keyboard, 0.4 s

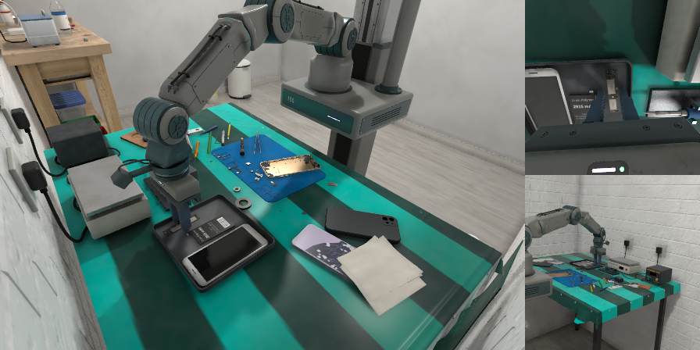R -165 434 454, 0 100 0, -68 0 73, 24. Camera 455, 1 57 82, 100 -1 0

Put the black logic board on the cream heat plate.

> f6
